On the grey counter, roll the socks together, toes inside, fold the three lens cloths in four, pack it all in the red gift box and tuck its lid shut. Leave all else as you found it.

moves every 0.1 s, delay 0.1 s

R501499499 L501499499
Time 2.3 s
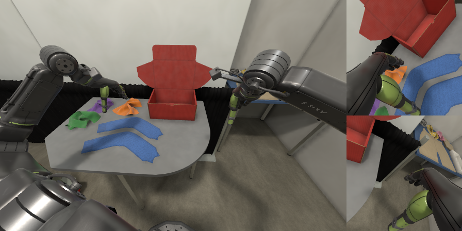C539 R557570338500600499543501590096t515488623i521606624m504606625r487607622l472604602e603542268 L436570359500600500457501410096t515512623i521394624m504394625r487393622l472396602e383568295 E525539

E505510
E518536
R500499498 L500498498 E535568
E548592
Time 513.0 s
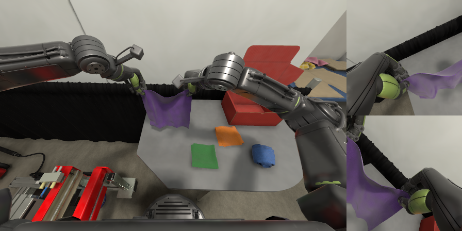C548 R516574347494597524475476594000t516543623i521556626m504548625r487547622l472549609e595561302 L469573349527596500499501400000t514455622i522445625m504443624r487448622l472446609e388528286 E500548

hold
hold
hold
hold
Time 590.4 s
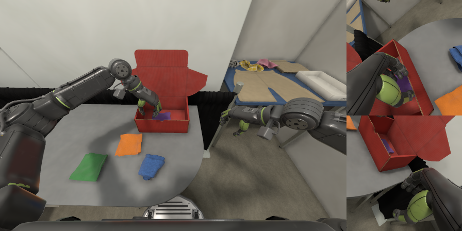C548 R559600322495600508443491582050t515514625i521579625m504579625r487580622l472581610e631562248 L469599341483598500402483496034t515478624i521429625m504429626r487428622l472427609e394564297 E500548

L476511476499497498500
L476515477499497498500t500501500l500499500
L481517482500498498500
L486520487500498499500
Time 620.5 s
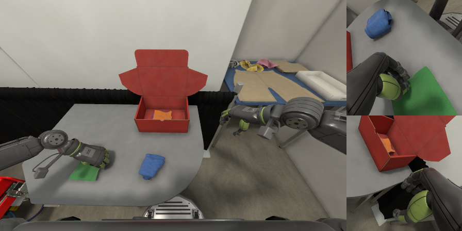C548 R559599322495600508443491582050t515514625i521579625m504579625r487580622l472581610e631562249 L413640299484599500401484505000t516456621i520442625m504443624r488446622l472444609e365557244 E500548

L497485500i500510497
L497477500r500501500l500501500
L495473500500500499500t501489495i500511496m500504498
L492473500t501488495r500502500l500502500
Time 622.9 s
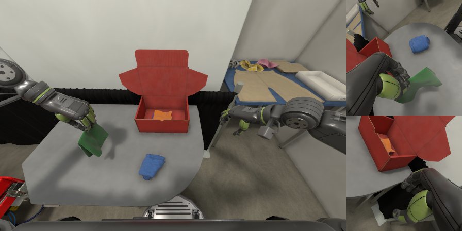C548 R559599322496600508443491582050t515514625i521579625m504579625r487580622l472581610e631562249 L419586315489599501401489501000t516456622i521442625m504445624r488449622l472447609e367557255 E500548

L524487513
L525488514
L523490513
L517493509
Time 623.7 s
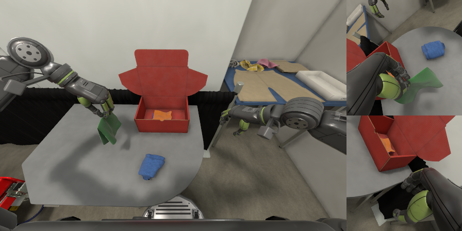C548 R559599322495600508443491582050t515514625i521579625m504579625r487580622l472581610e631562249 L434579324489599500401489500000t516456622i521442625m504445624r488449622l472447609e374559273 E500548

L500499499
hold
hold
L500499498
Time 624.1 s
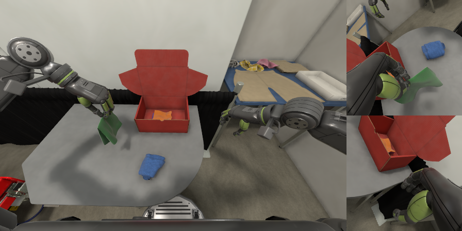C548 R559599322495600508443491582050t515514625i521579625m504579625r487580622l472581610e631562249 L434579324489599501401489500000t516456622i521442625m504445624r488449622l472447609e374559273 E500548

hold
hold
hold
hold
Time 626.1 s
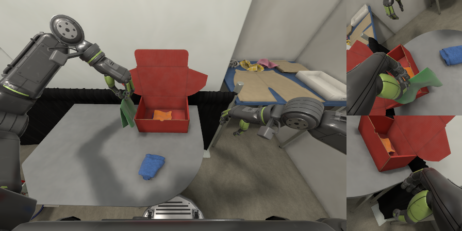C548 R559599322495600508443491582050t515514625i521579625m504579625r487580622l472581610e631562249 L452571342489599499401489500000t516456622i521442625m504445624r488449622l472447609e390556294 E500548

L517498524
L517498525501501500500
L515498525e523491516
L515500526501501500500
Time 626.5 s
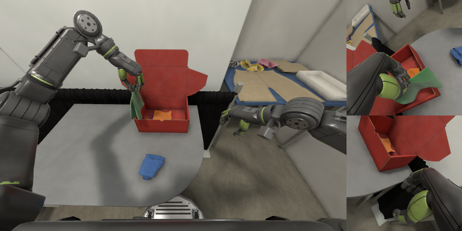C548 R559599322495600508443491582050t515514625i521579625m504579625r487580622l472581610e631562248 L460570353489599500401489501000t516456622i521442625m504445624r488449622l472447609e400554302 E500548

L514503528
L513507529500501500500
L511510527
L508513519501501500500
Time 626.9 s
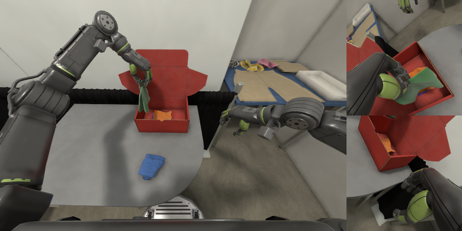C548 R559599322495600508443491582050t515514625i521579625m504579625r487580622l472581610e631562248 L466573367489599499401489502000t516456622i521442625m504445624r488449622l472447609e415551310 E500548

L504515510
L501522504
L500528501
L499532500
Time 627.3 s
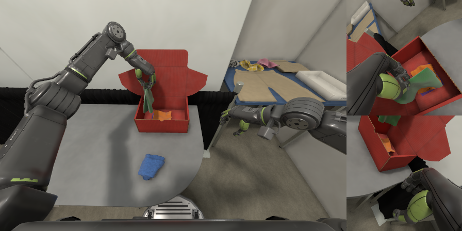C548 R559599322495600508443491582050t515514625i521579625m504579625r487580622l472581610e631562248 L468581370489599500401489503000t516456622i521442625m504445624r488449622l472447609e418553311 E500548

L499532500
L499531499e497515498
L499528499e497513497
L499521498e498510498
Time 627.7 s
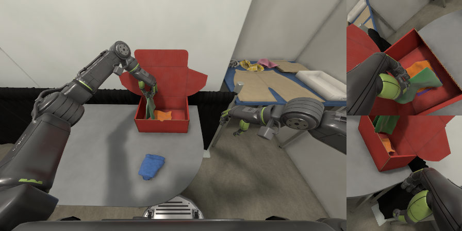C548 R559599322495600508443491582050t515514625i521579625m504579625r487580622l472581610e631562248 L468595370489599500401489503000t516456622i521442625m504445624r488449622l472447609e416561310 E500548

L498515498e499507499
L498507499
L499502499
hold
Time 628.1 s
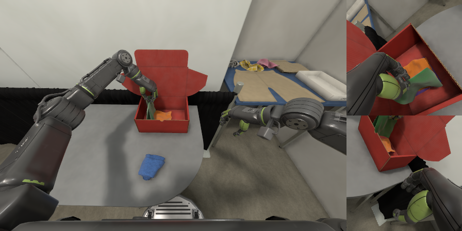C548 R559600322495600508443491582050t515514625i521579625m504579625r487580622l472581610e631562248 L468601370489599500401489503000t516456622i521442625m504445624r488449622l472447609e415564309 E500548

hold
hold
hold
L498498499
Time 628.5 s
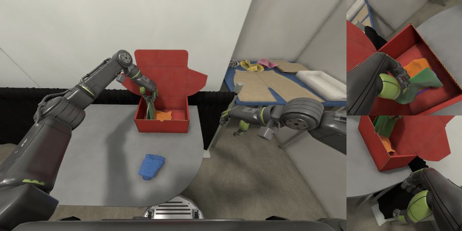C548 R559600322495600508443491582050t515514625i521579625m504579625r487580622l472581610e631562248 L468601370489599500401489503000t516456622i521442625m504445624r488449622l472447609e415564309 E500548

hold
hold
hold
hold
L500503498500500501500
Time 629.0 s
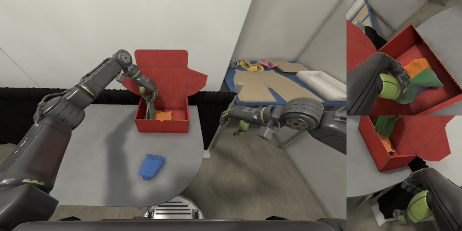C548 R559600322495600508443491582050t515514625i521579625m504579625r487580622l472581610e631562248 L468601370489599500401489503000t516456622i521442625m504445624r488449622l472447609e415564309 E500548

L502508498500500502500
L504513499500500503500
L506515499500500504500
L509514498500500504500
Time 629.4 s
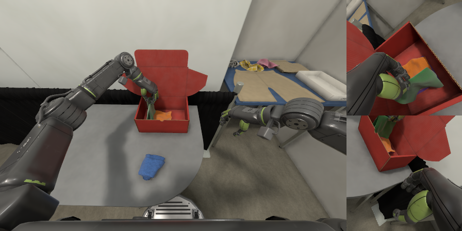C548 R559600322495600508443491582050t515514625i521579625m504579625r487580622l472581610e631562248 L468604370487599500401487503000t516456622i521442625m504445624r488449622l472447609e417566309 E500548

L511513498501500505500
L513512498501500506500
L514512498500501506500
L515511499500501506500
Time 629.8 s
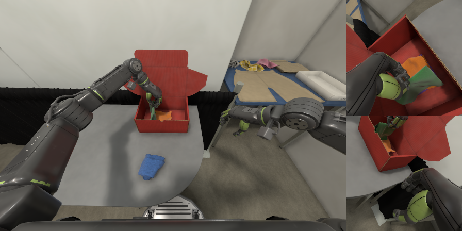C548 R559600322495600508443491582050t515514625i521579625m504579625r487580622l472581610e631562248 L474611370478598501402478503000t516456622i521442625m504445624r488449622l472447609e423567311 E500548

L514511499501500507500
L514511499501500507500
L513512498500500506500
L514512498500500506500
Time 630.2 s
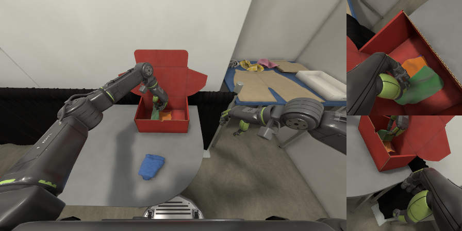C548 R559600322495600508443491582050t515514625i521579625m504579625r487580622l472581610e631562248 L480617370468595501405468503000t516456622i521442625m504445624r488449622l472447609e430568313 E500548

L514512499500500506500
L514511499501500506500
L513511498501500506500
L513512498500500506500
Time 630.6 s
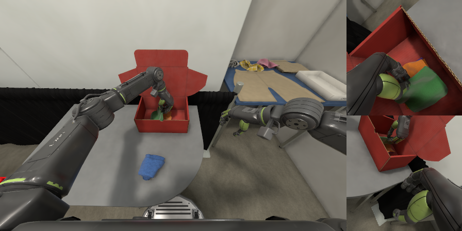C548 R559600322495600508443491582050t515514625i521579625m504579625r487580622l472581610e631562248 L485621370461592501408461503000t516456622i521442625m504445624r488449622l472447609e437568313 E500548

L513511498500500506500
L514511498500500505500
L514511499501500503500
L513511499501500502500
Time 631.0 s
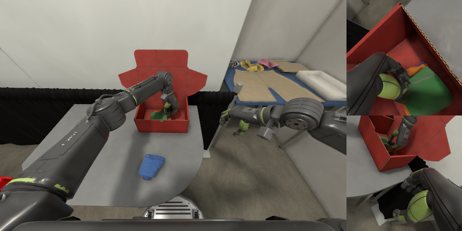C548 R558600322495600508443491582050t515514625i521579625m504579625r487580622l472581610e631562248 L492627369452588501412452503000t516456622i521442625m504445624r488449622l472447609e450569313 E500548

L513510499500500502500
L511507499
L507504499
L503501499
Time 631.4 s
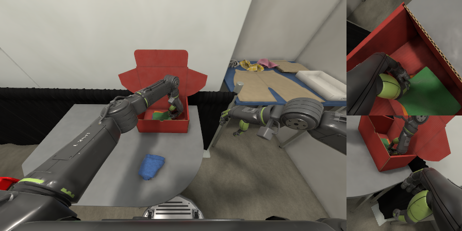C548 R558600322495600508443491582050t515514625i521579625m504579625r487580622l472581610e631562248 L497632370450587501413450503000t516456622i521442625m504445624r488449622l472447609e458570312 E500548

hold
L499499498
hold
hold
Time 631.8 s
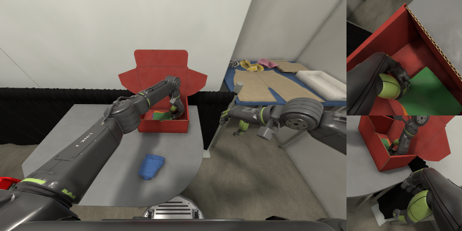C548 R558600322495600508443491582050t515514625i521579625m504579625r487580622l472581610e631562248 L498632370450587501413450503000t516456622i521442625m504445624r488449622l472447609e459570312 E500548

hold
L498498499t501489496m500503499
Lt500496499i500507498m500501500r500497500l500497500
L497497499t499506501i500501499m500497501r500493500l500493500
L497497499t499513502i500495500m500492501r500492499l500490500
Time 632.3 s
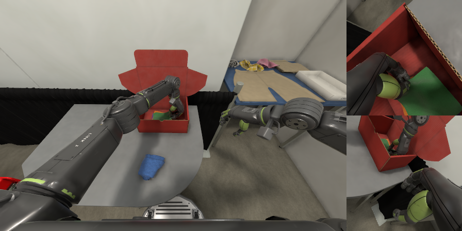C548 R558600322495600508443491582050t515514625i521579625m504579625r487580622l472581610e631562248 L497632370450587501413450503000t516456622i521442626m504445624r488448622l472446609e458570312 E500548

L496497499t499514502i500494500m500492501r500492499l500492500
Lt500511502i500493501m500493501r500493500l501493500
L497498498t500506501i500496500m500495500r500493500l501494500
L497498498m500497500
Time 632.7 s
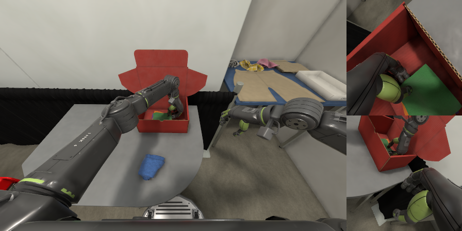C548 R558600322495600508443491582050t515514625i521579625m504579625r487580622l472581610e631562248 L496631370450587501413450503017t515469624i521437625m504437625r488439621l472436609e457570312 E500548

Ll500498500
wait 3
L499498499
hold
hold
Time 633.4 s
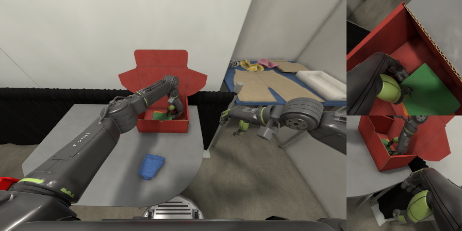C548 R558600322495600508443491582050t515514625i521579625m504579625r487580622l472581610e631562248 L496631370450587501413450503022t515472625i521435625m504435625r488434621l473432609e456570312 E500548

hold
L505499498501500499500
L510497498501500497500
L512490497500501494500
L509483497500500492500e489491503
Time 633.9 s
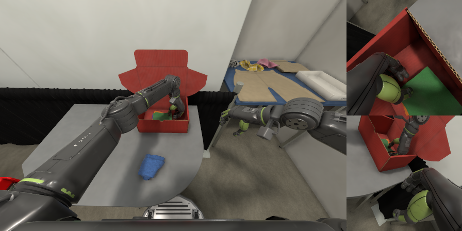C548 R558600322495600508443491582050t515514625i521579625m504579625r487580622l472581610e631562248 L500630369454589502411454503022t515472625i521435625m504435625r488434621l473432609e456569312 E500548

L503477497500500492500e482488505
L497474496500500493500e479489505
L495473496500500494500
L493472496500500495500
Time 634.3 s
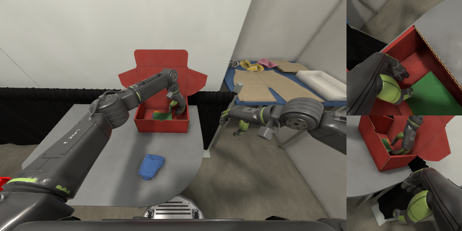C548 R558600322495600508443491582050t515514625i521579625m504579625r487580622l472581610e631562248 L501621368463593502407463503022t515472625i521435625m504435625r488434621l473432609e450566314 E500548

L493474496500500496500
L492477496500499496500
L490480496499499496500
L488482496499500496500i500499500
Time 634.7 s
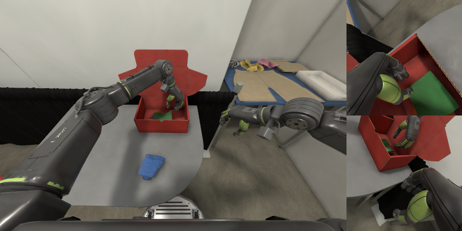C548 R558600322495600508443491582050t515514625i521579625m504579625r487580622l472581610e631562248 L498611367469595502405469502022t515472625i521435625m504435625r488434621l473432609e441563315 E500548

L486484495500500496500
L483484494500499496500
L480485494500498496500
L478486494500498496500t500501500m500499500r500499500l500499500
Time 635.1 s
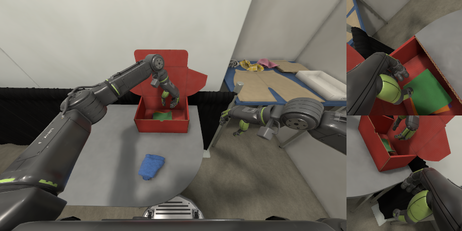C548 R558600322495600508443491582050t515514625i521579625m504579625r487580622l472581610e631562248 L492604365474597501403474502022t515472625i521434625m504435625r488434621l473432609e432562314 E500548

L476487493500498496500e474497495
L474488493500498497500e474496494
L472490493500498497500e474500492
L471491493500497497500e474500491
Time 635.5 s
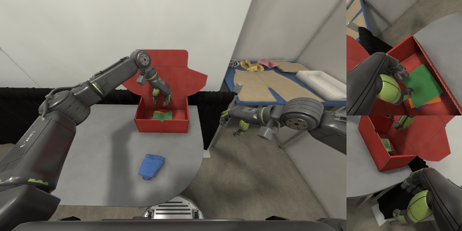C548 R559600322495600508443491582050t515514625i521579625m504579625r487580622l472581610e631562248 L482599363479598501402479499024t515473625i521434625m504434625r488433621l473431609e420561311 E500548

L476494494
L483496496499499499500
L491499497
hold
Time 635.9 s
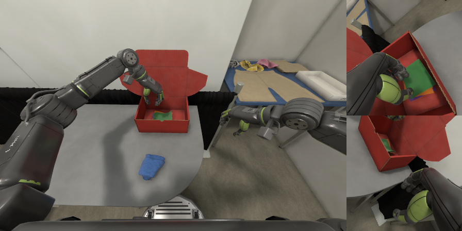C548 R559600322495600508443491582050t515514625i521579625m504579625r487580622l472581610e631562248 L473597361482598500402482496024t515473625i521434625m504434625r488433621l473431609e411561308 E500548

hold
hold
R495499497500499500500t500499500i500501500m500501500r500501500l500502500 L492496498499497497500
R490499495500497500500t500497500i500503500m500503500r500503500l500503500 L484493497498494495500t500499500i500501500m500501500r500501500l500501500
R484498494500496499500 L475492497496491493500
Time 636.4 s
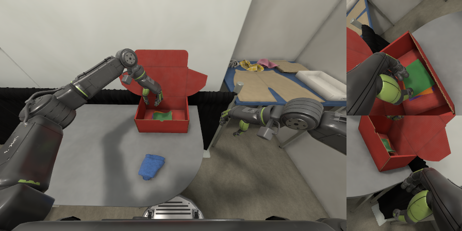C548 R557600321495600507442491581050t515514625i521579625m504580625r487580622l472582610e630563249 L471596361484599498401484494024t515473625i521434625m504434625r488433621l473431609e407562306 E500548

R480498493500495499500t500496500i500504500m500504500r500504500l500503500 L470491497495489491500t500498500i501500500r500502500l500502500
R480499492499495499500 L469490497494489491500i500501500m500501500l500501500
R480499492499495499500t500496500i500504500m500504500r500504500l501503500 L470490497494489491500t500498499i500500501r500502500l500501500
R480498492500495500500l500503500 L472491497494489491500t500494498i500503499m500502499l500501500
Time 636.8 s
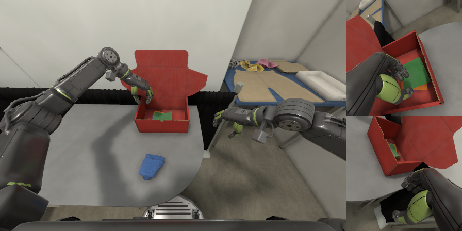C548 R550600319496600506436493577058t515510625i521583625m504584625r487584622l472586610e628569256 L460593359498599489402496479021t515471625i521435625m504435625r488435621l472433609e399563300 E500548

R480499492500495500500t500496500i500504500m500504500r500503500l501502500 L472492498494488491500t500499500i500501500m500501500l500502500
R480499492500494500500r500502500l500502499 L474493498494488491500t500495499i500503499m500501500
R480499492500494499500t500496500i500504500m501503500r500503500l500503499 L475493499495489491500t500501501m500502501r500501500
R480499492500495499500 L476494499495489490500t500496499i500503500m500501500e485501486
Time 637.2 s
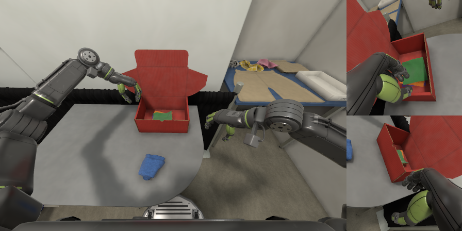C548 R541600316496600506430493571066t515506625i521587626m503588625r487588622l473588609e625574263 L449590359514597481408506462015t515467624i521437625m504436625r488436621l472435609e391565294 E500548

R480499492499495500500t500497500i500503500m500503500r500503500l499505498 L477495499494488490500t500503501i500499501r500502500l500501500
R480499492499495500500l500503499 L479496499494488491500t500495499i500502500m500502499
R480499492500495499500t500497500i500503500m500503500r500503500l500503499 L480496500494489491500t500502501i500499500m499500500l500501500
R479500492500494499500 L481496501494489491500t500496499i500503499m500502500l500501500
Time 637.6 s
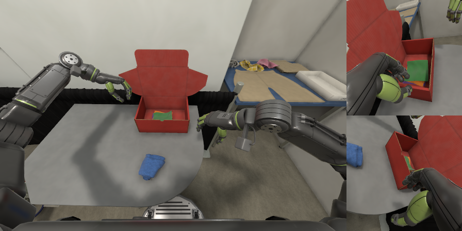C548 R534599313496600505426494566072t515504625i521590626m504590625r487590622l473591609e621577269 L441588359530593477416514448014t515467624i521438626m504437625r488438621l472435609e387566289 E500548

R478500492500494500500t500497500i500503500m500503500r500503500l500503499 L482496502495489491500t500502500i500499500m500499500r500501500l500501500
R478500492499495500500 L482497503495488491500t500496499i500503500m500501500
R479500492499495500500t500497500i500502500m500503500r500503500l500502499 L482497503494488491500t500503500i500499500m500499500l500501500
R479500492500495500500 L483497503494489491500t500496499i500502499m500502499
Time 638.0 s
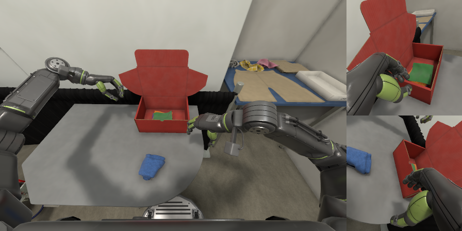C548 R525600310497600504420495560078t515501625i521593626m504593625r487594622l472595607e614582278 L434586360546585476428520433012t515465624i521439625m504438625r488439621l472437609e383567285 E500548

R479501492500495499500t500497500i500503500m500503500r500503500l500503499 L484497504495489491500t500501501i500501500m500502500r500501500l500501500
R478501492500494499500 L485498504495488491500t500497500i500503500m500501500
R479501493500495500500t501498500i500503500m500503500r500503500l500504498 L486498504494489491500t500501501i500501501m500502501r500502500l500501500
R480501493500495500500l500502499 L487498504494489491500t500496499i500501500m500501500
